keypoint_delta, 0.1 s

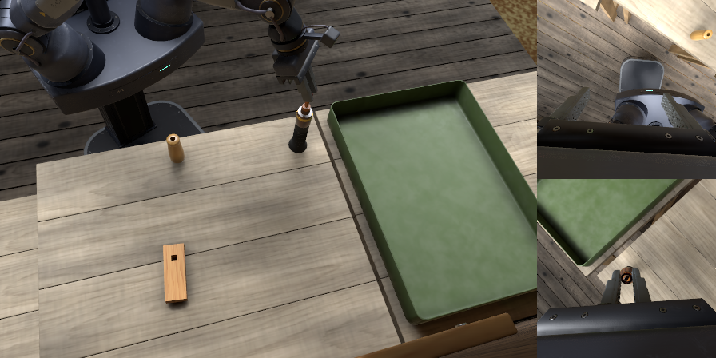R 130 695 586, 39 91 -16, -38 0 -92, 17. L -40 548 803, 0 100 0, -77 0 -64, 110. Base. Camera 904, 5 88 47, 100 -6 0

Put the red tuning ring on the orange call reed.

R500517500494500485507500516 L500500500500500500500500500 B500500500
